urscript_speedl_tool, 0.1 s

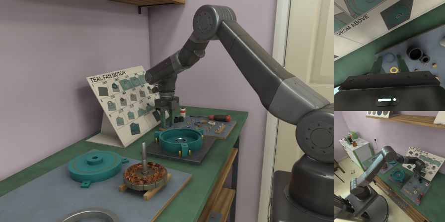R -7 379 1088, 0 100 0, 71 0 70, 42. Base. Camera 403, -1 28 96, 100 3 0

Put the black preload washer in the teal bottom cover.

speedl(in_tool([0.000, 0.000, 0.000, 0.00, 0.00, 0.00]), a=5)
rq_move(251)
set_base([0.000, 0.000, 0.00])
